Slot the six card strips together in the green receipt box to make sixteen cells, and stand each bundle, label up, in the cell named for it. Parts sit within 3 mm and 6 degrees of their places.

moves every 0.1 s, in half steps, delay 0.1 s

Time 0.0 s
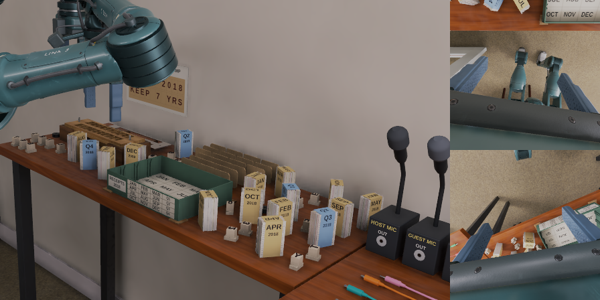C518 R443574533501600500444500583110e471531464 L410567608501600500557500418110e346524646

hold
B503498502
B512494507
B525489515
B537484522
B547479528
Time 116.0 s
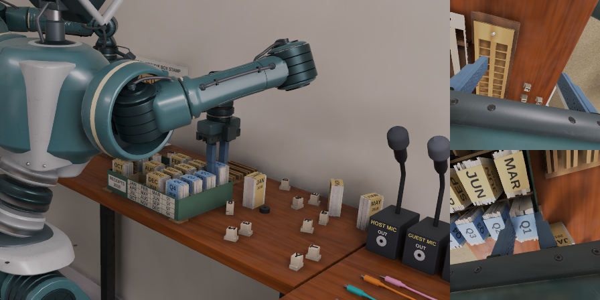C518 R501625598501600500567499574030e534545534 L419600658500600500433500426110e345543651

R500512500
R500504500500500500510
R500502500500500500505
hold
hold
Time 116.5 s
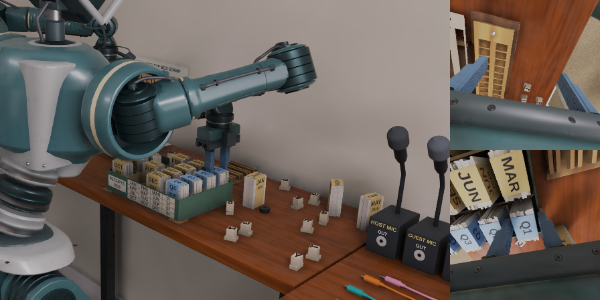C518 R501628598501600500567499574040e534546535 L419600658500600500433500426110e345543651

hold
hold
hold
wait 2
R500490500
R500478500
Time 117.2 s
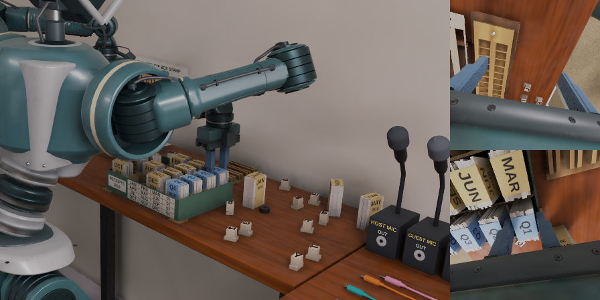C518 R501628598501600500567499574035e534546535 L419600658500600500433500426110e345543651

R500464500
R503454498
R521444495500510500500
R545448484502526499514
R584470473503548498500
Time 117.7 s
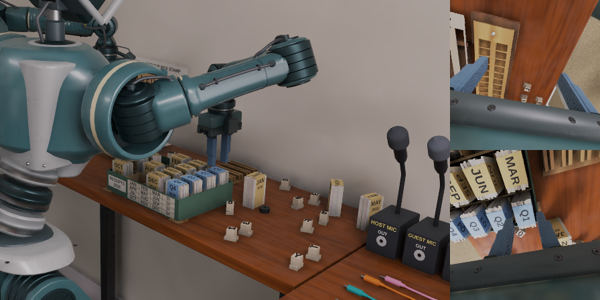C518 R504616597501600501571499570035e534541529 L419600658500600500433500426110e345543651

R616496462503566498500e519500421
R634508456504578499500e517506418
R638510455506580498500
R638510455506580498500
R638510455506580498500
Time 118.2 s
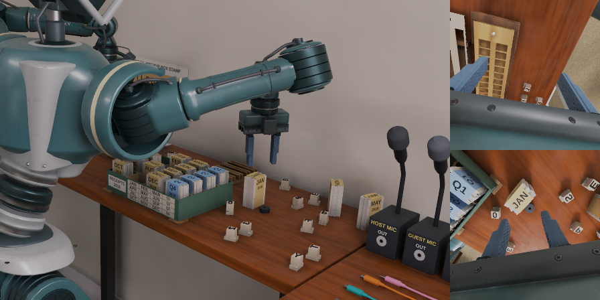C518 R535615586504600504599496515049e538544509 L419600658500600500433500426110e345544651

R637510456507578500500
R638510455507578500500
R640510454507580500500e503514480
R637510456508578501500e501510492
R623508462508570501500
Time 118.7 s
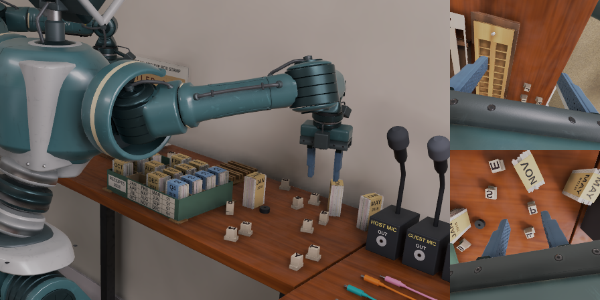C518 R568618575507600506587497451049e539548502 L419600658500600500433500426110e345543651

R607508466507560500500
R576504479504542499500
R546502488504526499500
R519500496502512499500
hold
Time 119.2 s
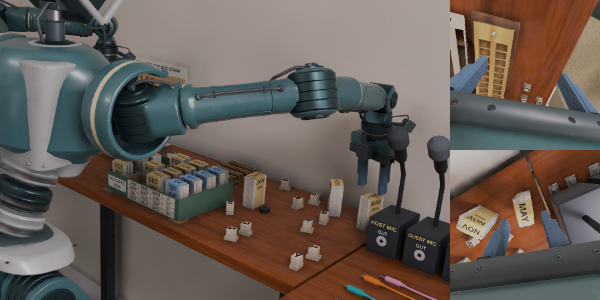C518 R591620567509599508556502417049e540552504 L419600658500600500433500426110e345543651

R501500502
hold
hold
R499510508502498499488
R498524514503496498500
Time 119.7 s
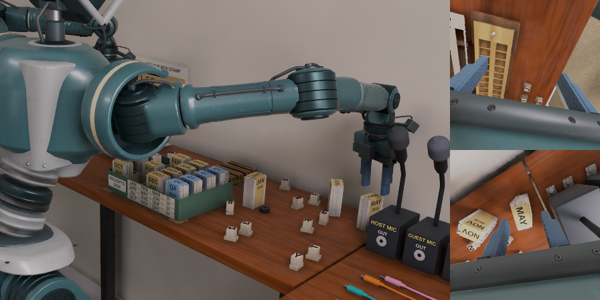C518 R592620567510599508554501416049e540552504 L419600658500600500433500426110e345543651

R498536511
R499540506
R501532502
R500520500500500500479
R500508500
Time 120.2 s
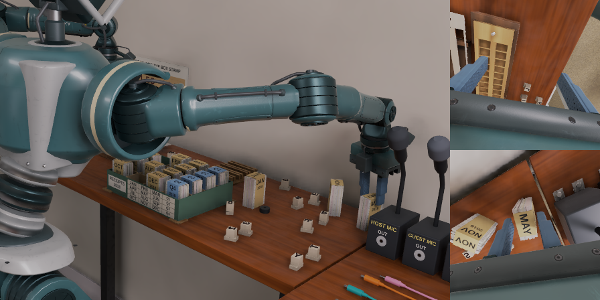C518 R592628569511599509556502417033e541555506 L419600658500600500433500426110e345543651

hold
hold
R500500500
R500488500
R500470500
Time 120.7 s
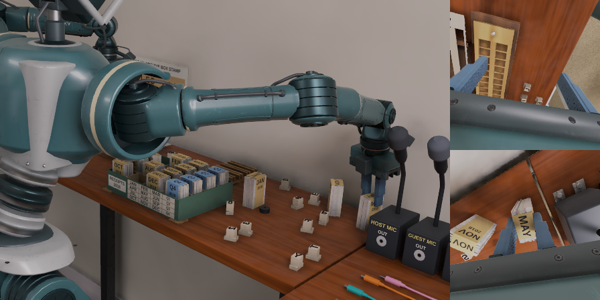C518 R592628569511599509556502417026e541555506 L419600658500600500433500426110e345543651

R500448500
R500430500
R498414501
R494406502500498500500e492458499
R467414509498486501500
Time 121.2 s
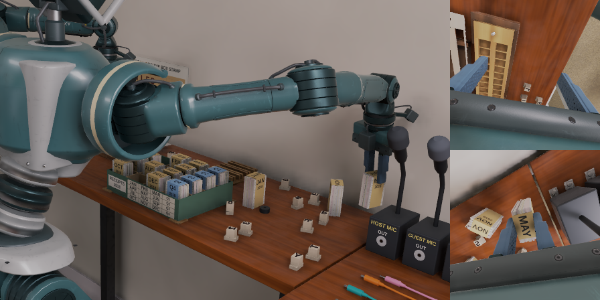C518 R592612569511599510556502417026e540550504 L419600658500600500433500426110e345543651

R435430520496472501500
R399462532496458501500
R375488542496448501500
R364504545496444501500
R360504546497442502500
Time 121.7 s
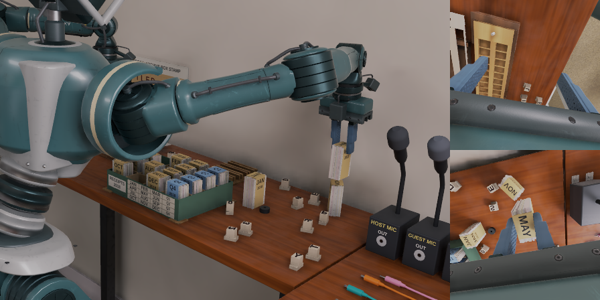C518 R570600577508599509579499439026e538543501 L419600658500600500433500426110e345544651

R360504546497442502500e496484518
R362504545498442501500e495482531
R361504548500442503500e494482542
R361504548500442503500e494484552
R361504548500442503500e490484564
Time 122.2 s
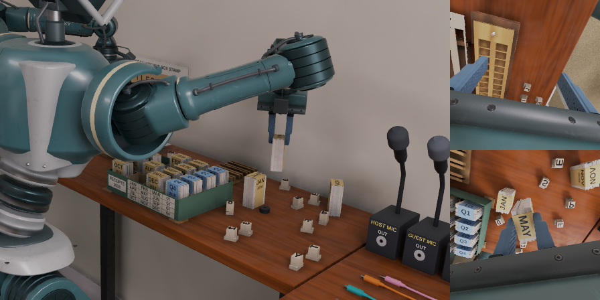C518 R530601590501600509600500493026e536538510 L419600658500600500433500426110e345544651

R363504546501442502500e487486569
R360504546501442502500e483488577
R364502545503442500500e477490584
R364504545504442502500e469492590
R364504545504444502500e462496593
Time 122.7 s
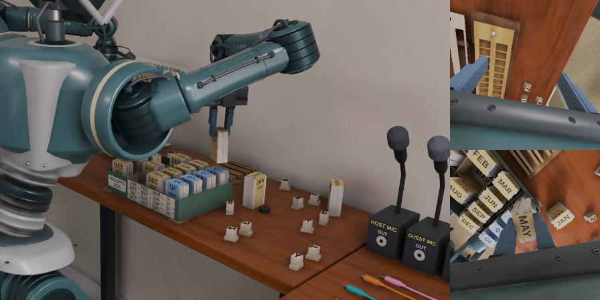C518 R498602602496599510592500539026e533535527 L419600658500600500433500426110e345543651

R373502544504448502500e456498589
R390502539504454502500e458502578
R421502528504466502500e465504558
R450502517501480502500
R479500508501492502500
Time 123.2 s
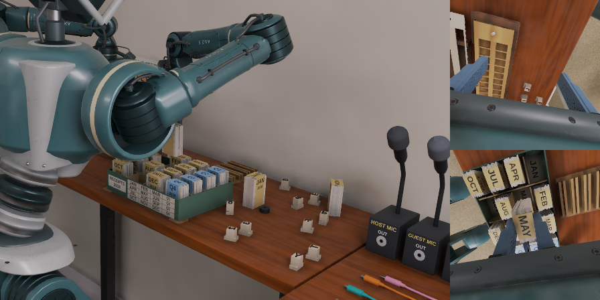C518 R469603612491599509568499573026e522535549 L419600658500600500433500426110e345543651

hold
hold
hold
R500518500
R500542500498500501500
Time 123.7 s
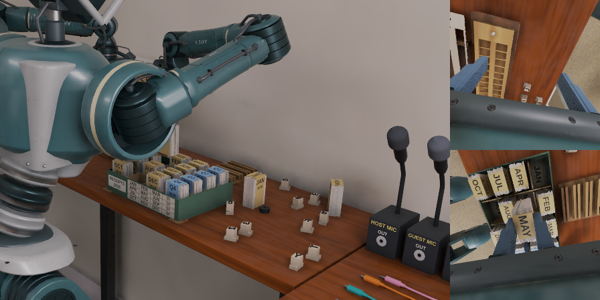C518 R468603612490599510568499574026e521535550 L419600658500600500433500426110e345543651

R499570498
R500586500
R500586500
R500576500
R500552500
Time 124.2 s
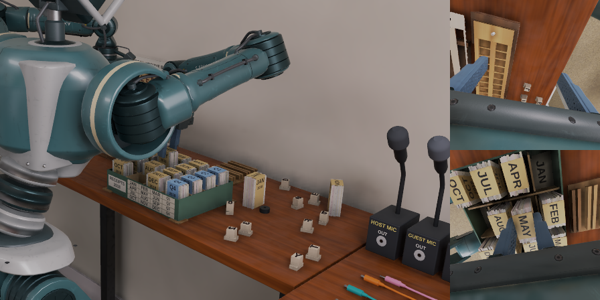C518 R468622612490599509567500574026e522543554 L419600658500600500433500426110e345543651

R500530500
hold
R500504500500500500510
R500504500500500500505
hold
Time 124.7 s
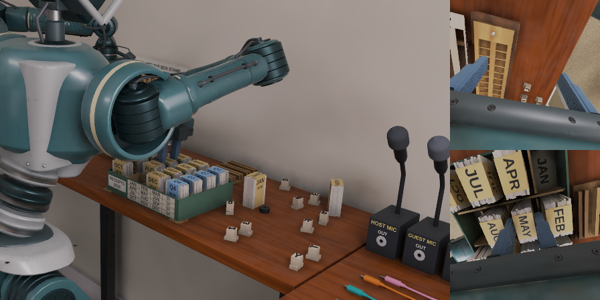C518 R468628612489599509567500574031e523547555 L419600658500600500433500426110e345543651

hold
R500496500
R500488500e498484497
R500478500e496484498
R500464500e500482493
